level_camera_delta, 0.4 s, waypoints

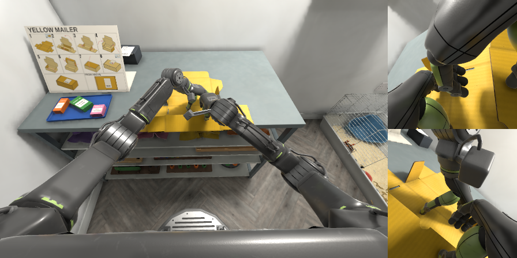R 46 480 450, -5 96 28, -17 -28 94, 48, tips 15 14 124, 21 77 126, 4 77 125, -12 78 122, -28 80 110. L 24 522 525, 2 100 3, -86 4 -52, 96, tips 15 13 122, 21 -104 125, 4 -104 125, -13 -107 122, -28 -103 103. Base. Head -1 54. Camera 537, 0 80 59, 100 0 0

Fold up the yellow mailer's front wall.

R502507502500501500484t501511499i500501500m500500500r500500500l500500500 L498519496497500502500t503496501i500498500m500496500r500500500l500499499 B500500500
